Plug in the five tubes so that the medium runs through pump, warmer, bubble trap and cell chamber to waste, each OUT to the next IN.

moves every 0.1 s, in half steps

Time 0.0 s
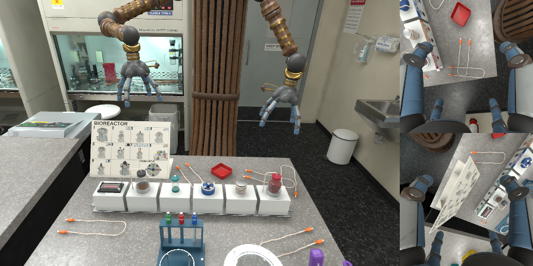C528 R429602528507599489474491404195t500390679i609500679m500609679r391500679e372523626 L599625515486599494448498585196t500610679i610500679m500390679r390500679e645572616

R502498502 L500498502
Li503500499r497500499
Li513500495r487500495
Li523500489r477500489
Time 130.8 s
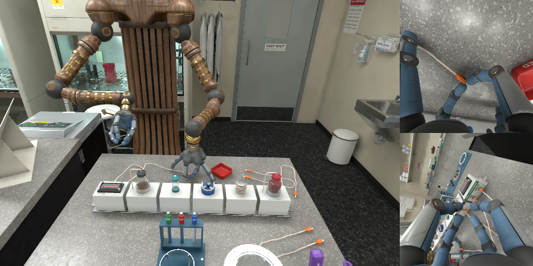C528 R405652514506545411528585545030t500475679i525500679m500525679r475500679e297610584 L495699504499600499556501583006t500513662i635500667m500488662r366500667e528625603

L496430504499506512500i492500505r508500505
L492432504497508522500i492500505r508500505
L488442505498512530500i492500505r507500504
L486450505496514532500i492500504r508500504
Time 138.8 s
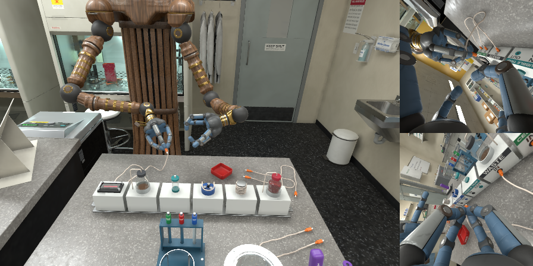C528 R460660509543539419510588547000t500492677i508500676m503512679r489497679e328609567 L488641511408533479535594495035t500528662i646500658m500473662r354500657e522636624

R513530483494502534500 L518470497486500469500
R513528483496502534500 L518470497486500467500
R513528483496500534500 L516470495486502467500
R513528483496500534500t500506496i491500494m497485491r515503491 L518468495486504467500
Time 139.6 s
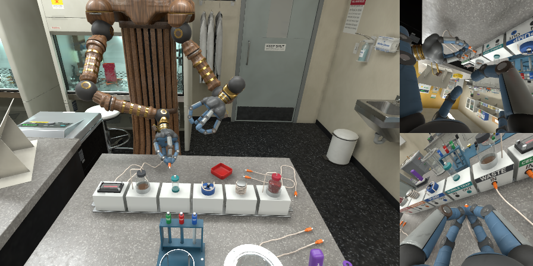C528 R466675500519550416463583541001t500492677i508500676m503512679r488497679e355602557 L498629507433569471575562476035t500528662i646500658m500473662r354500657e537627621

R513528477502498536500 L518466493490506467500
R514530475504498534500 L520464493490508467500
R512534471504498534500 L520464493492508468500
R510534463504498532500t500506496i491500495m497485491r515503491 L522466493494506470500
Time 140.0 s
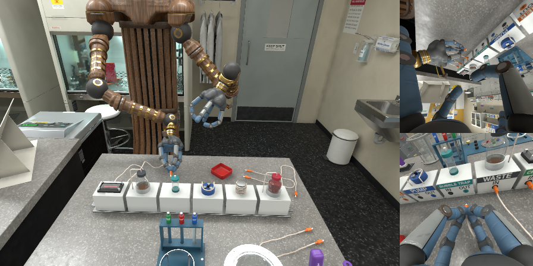C528 R468682494508555417444571541001t500492677i508500676m503512679r488497679e370598556 L503623505449580470585542469035t500528662i646500658m500473662r354500657e546617617

R509534459504496530500t500508496i490500494m497484490r516503490 L520466493496506474500
R507532455503498520500t500509495i488500493m497482489r518503489 L518470495497504480500
R503528456502498508500i487500492m497481488r519503488 L514474495497504484500
R500522464t500509494 L506484498
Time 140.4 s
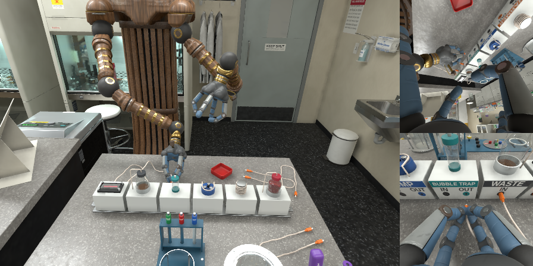C528 R470691483498557418430558542000t500492677i508500676m503512679r488497679e383597559 L509617503464588469590524464035t500528662i646500658m500473662r354500657e552609612

R496514472500500500500
R497504486
R498498498
hold
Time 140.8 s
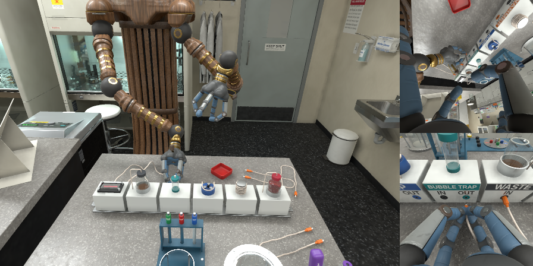C528 R470693479498557418430558542000t500492677i508500676m503512679r489497679e385598560 L509616503465588469590524464035t500528662i646500658m500473662r354500657e552609611

hold
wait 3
L496498504
hold
hold
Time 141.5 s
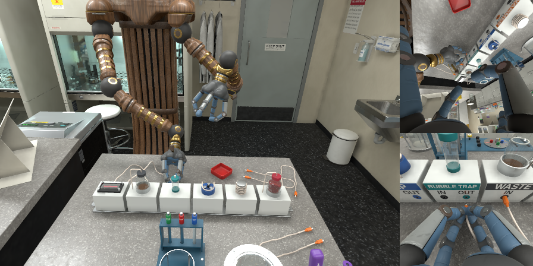C528 R470693479498557418430558542000t500492677i508500676m503512679r489497679e385598560 L509616503464588469590524464035t500528662i646500658m500473662r354500657e552609612

hold
R496498500488500499500
R496500500474500500500
R498502502470500502500
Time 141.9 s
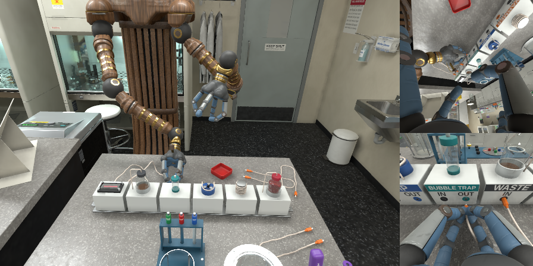C528 R470693479498549413430562536000t500492677i508500676m503512679r489497679e387600562 L509616503464588469590524464035t500528662i646500658m500473662r354500657e552609612

R500500502470500502500
R498500502470500500500
R496500500474500500500
R498500500480500499500
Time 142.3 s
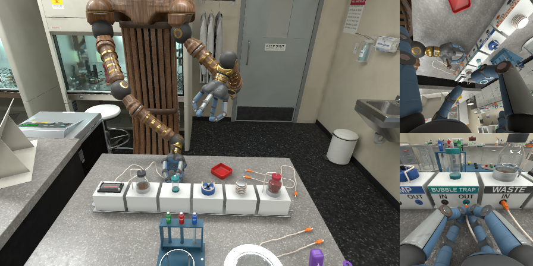C528 R470693478498528404430568522000t500492677i508500676m503512679r489497679e394605569 L509616503464588469590524464035t500528662i646500658m500473662r354500657e552609612

R498498500484500501500
R498498498490500501500
R496496494
R495494490
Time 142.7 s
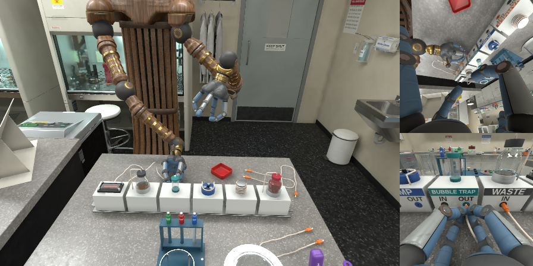C528 R470692476498523403430569517000t500492677i508500676m503512679r489497679e398607574 L509616503464588469590524464035t500528662i646500658m500473662r354500657e552609612

R495496490
R495496490
R495494488
R495494488
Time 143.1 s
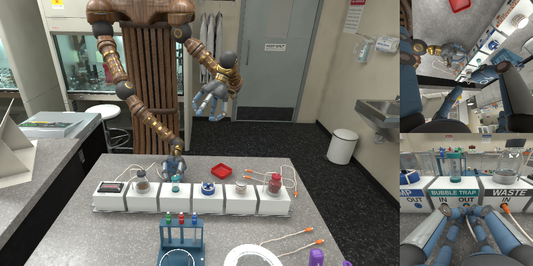C528 R470692476498523403430569517000t500492677i508500676m503512679r489497679e399607574 L509616503464588469590524464035t500528662i646500658m500473662r354500657e552609612

hold
hold
R498498502500500500500
hold
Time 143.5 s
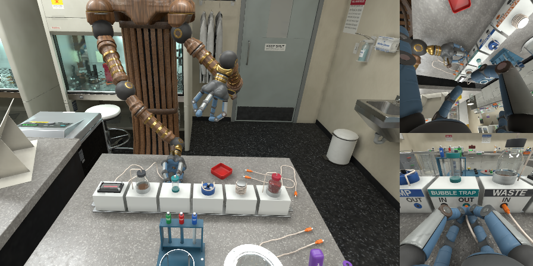C528 R470693476498523403430569518000t500492677i508500676m503512679r489497679e399607574 L509616503464588469590524464035t500528662i646500658m500473662r354500657e552609611

hold
hold
R498496504
hold
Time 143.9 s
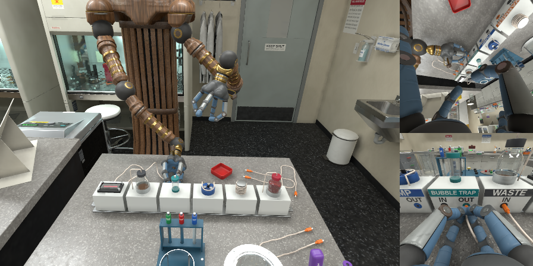C528 R470692476498523403430569518000t500492677i508500676m503512679r489497679e399607574 L509616503464588469590524464035t500528662i646500658m500473662r354500657e552609611

hold
hold
hold
R496496496504500500500t500507496i489500494m497484490r516503490
R496494492508500500500t500500499i498500498m497493495r507503495
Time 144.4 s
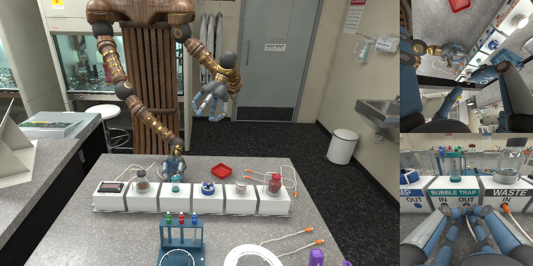C528 R470692476498525403430569519000t500492677i508500676m503512679r488497679e398607573 L509616503464588469590524464035t500528662i646500658m500473662r354500657e552609612

R495494490514500499500t500491501i508500502m497504499r496503499
R495496490518500499500t500489502i512500503m497508500r492503500
R496496492520500499500i513500504m497508500r492503500
R498494496520500499500m498507501r493503501
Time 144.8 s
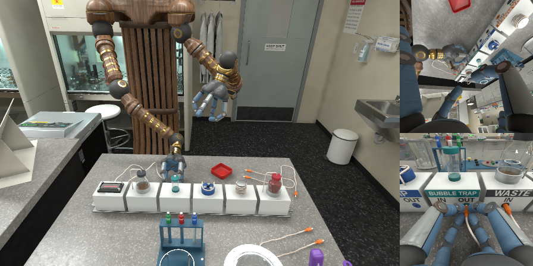C528 R470692474498538407430566528018t500481679i519500679m500519678r481500678e393603567 L509616503464588469590524464035t500528662i646500658m500473662r354500657e552609612

R496494500520500499500i503500501r496501501
R496496502520500499500m500501500r499500500
R498496502524500501500i499500500m501499500r501499500
R498494500526500500500
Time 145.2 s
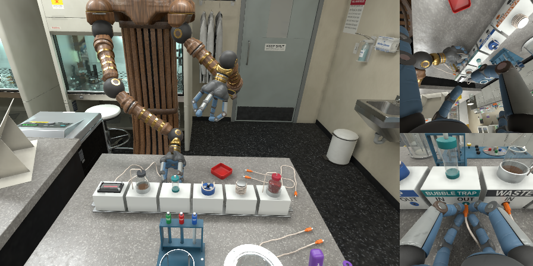C528 R470693474498553415430560539021t500480679i520500679m500521679r479500679e388600562 L509616503464588469590524464035t500528662i646500658m500473662r354500657e552609612

R500494500518500499500
R498498502m500499500
hold
hold
hold
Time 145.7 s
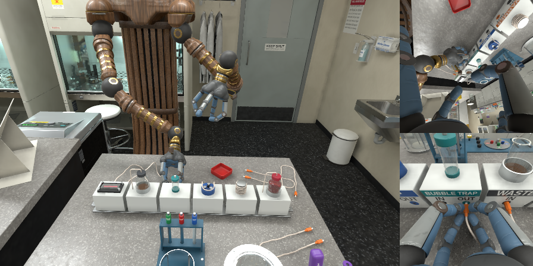C528 R470693474498557418430558542020t500480679i520500679m500520679r480500679e386598561 L509616503464588469590524464035t500528662i646500658m500473662r354500657e552609612

hold
R496496500
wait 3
Rt500506500i494500500m500495500r505500500
hold
